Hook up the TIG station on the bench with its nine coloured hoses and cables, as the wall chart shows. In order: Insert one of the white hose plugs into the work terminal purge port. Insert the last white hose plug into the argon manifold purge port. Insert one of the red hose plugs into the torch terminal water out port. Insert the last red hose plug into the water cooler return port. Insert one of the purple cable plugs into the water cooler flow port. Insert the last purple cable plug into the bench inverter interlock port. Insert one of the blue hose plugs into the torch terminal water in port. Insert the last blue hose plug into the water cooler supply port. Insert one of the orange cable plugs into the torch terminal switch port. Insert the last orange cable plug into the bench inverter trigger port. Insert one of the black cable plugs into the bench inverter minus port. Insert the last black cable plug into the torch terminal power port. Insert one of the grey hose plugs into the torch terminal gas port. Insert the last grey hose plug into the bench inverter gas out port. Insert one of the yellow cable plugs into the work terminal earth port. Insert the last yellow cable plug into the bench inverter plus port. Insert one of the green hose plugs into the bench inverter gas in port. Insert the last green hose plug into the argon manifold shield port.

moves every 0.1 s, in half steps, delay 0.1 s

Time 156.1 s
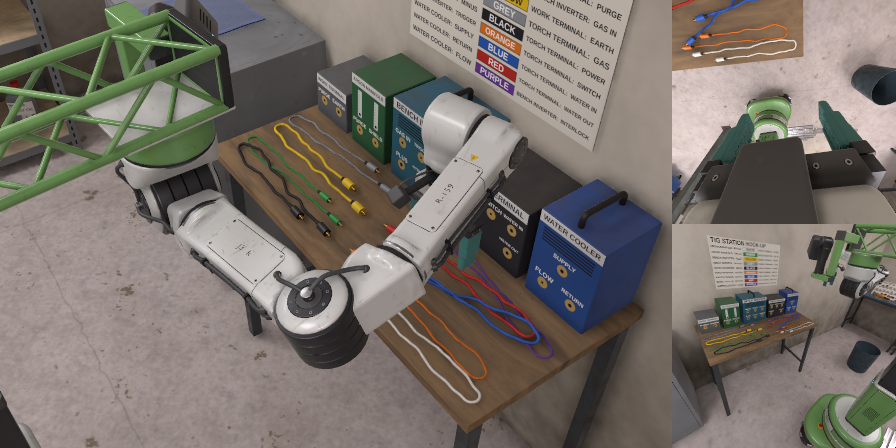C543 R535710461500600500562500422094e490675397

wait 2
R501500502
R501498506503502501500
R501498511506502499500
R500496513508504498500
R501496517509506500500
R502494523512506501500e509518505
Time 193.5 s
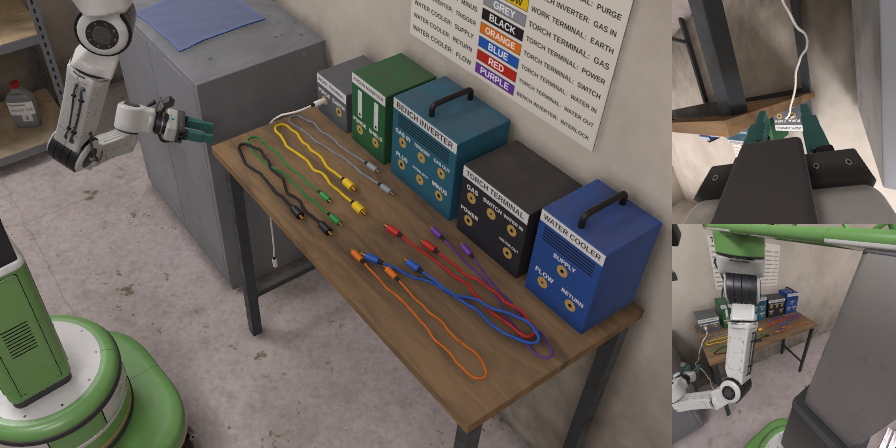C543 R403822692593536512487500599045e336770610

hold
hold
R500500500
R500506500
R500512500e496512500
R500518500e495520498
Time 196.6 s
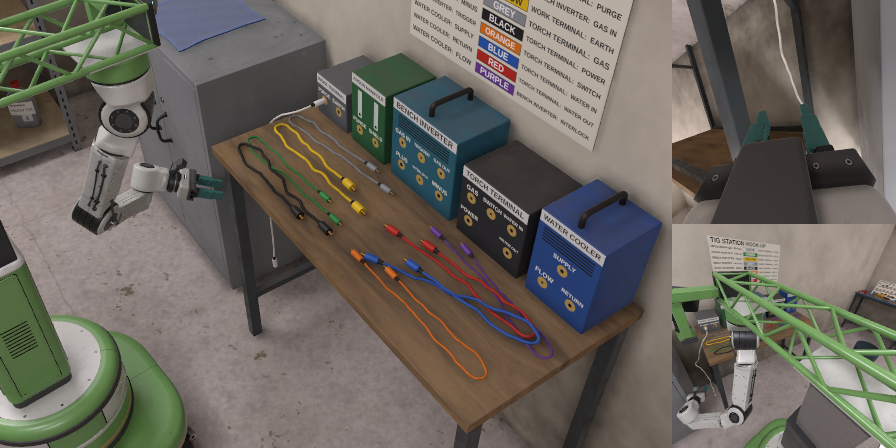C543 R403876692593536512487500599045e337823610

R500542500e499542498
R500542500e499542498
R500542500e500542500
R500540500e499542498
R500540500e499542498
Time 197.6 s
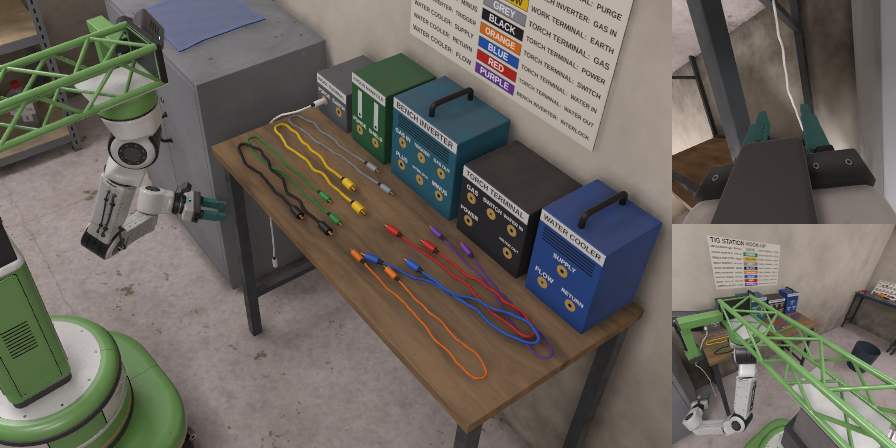C543 R403899692593536512487500599045e336846610

R500542500e500542500
R500542500e499542498
R500540500e499544498
R498542501e499544498
R498542501e499544498
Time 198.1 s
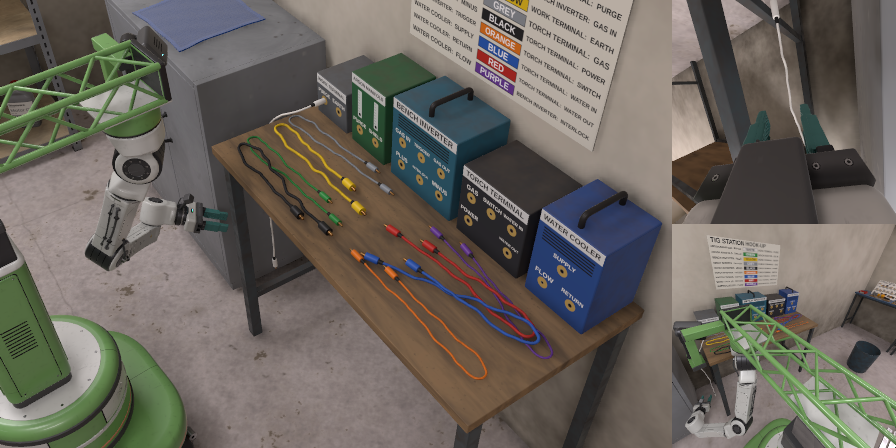C543 R403910692593536512487500599045e336858610

R500538500e497542497
R502530499e496540495
R500524500e497530497
R500518500e499518498
R500512500e500510500
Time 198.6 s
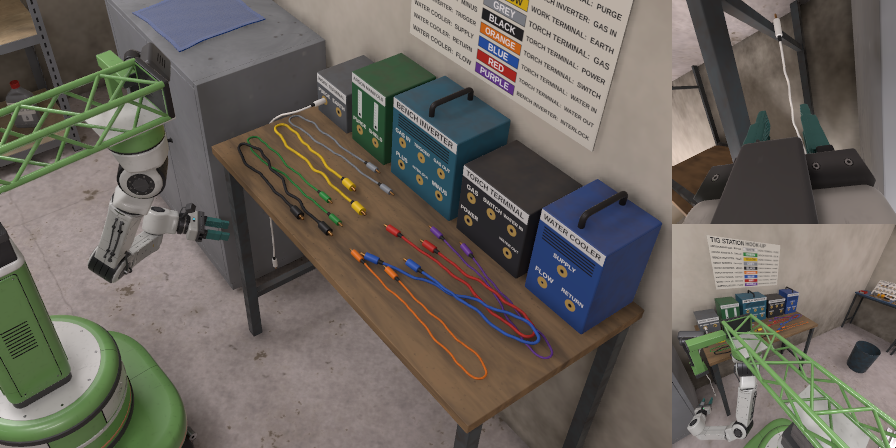C543 R403920692593536512487500599045e336868610

hold
hold
hold
hold
R500506500
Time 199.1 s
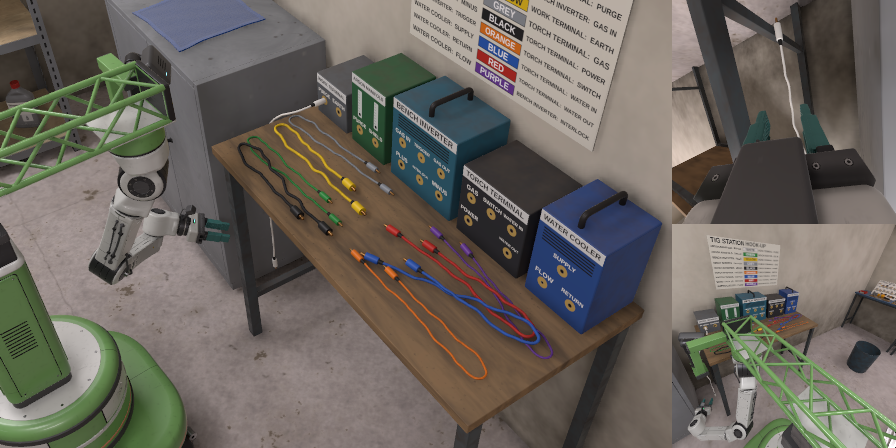C543 R403922692593536512487500599045e336870610

R500518500e500518500
R500534500e499536498
R500546500e501546497
R500554500e504546500
R500552500e505546502
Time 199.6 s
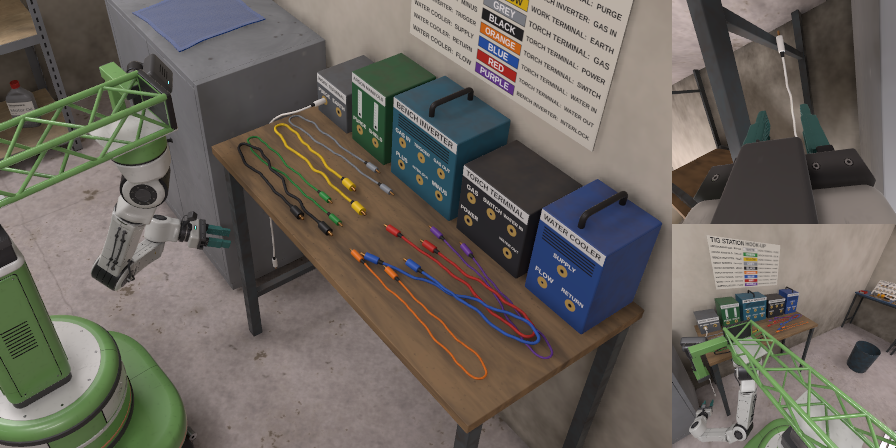C543 R403930692593536512487500599045e336876610

R500546500e502544499
R500542500e499542498
R500536500e497540497
R500522500e494532496
hold
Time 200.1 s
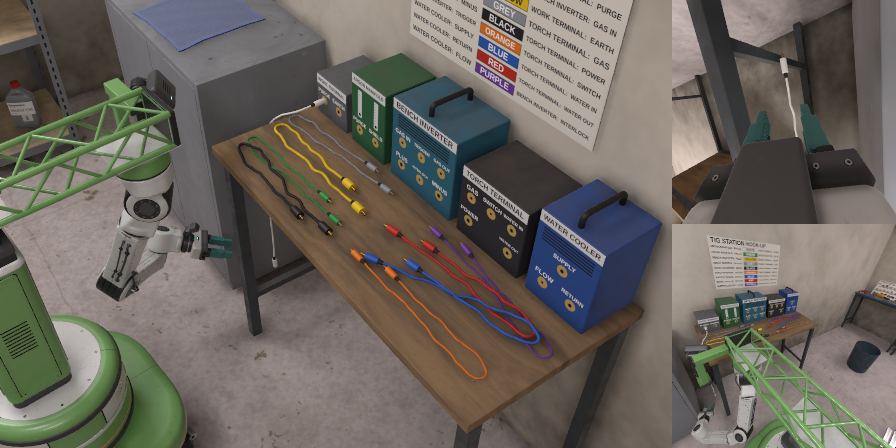C543 R403941692593536512487500599045e336887610

hold
hold
hold
hold
R515516504
R530532508
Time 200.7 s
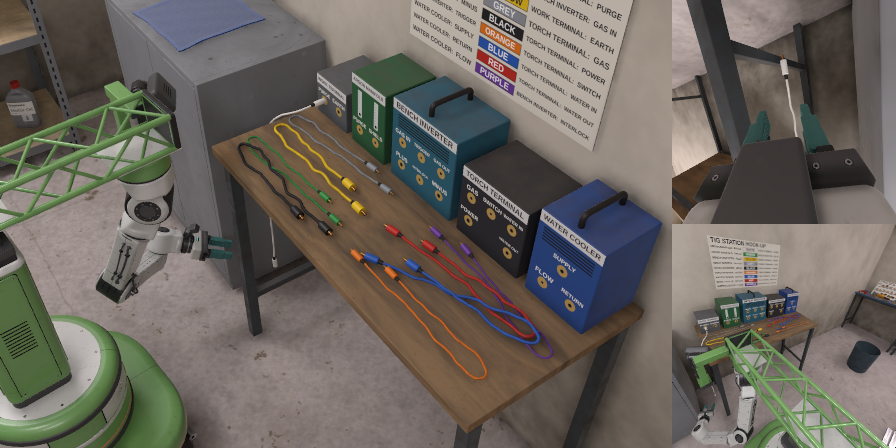C543 R403942692593536512487500599045e336889610

R547546511
R556554516
R565554516
R568546513499498503500
R564534510
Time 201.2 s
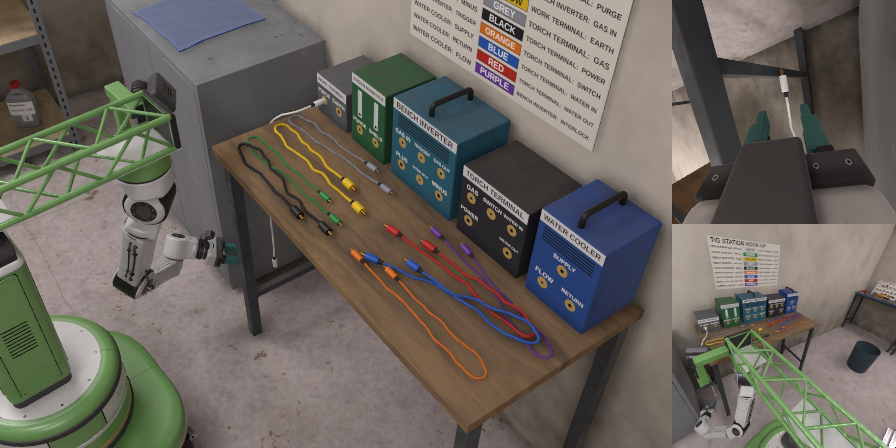C543 R415953695593535511488500599045e347893617

R557524509
R545514508
R536508506
R520504504
hold
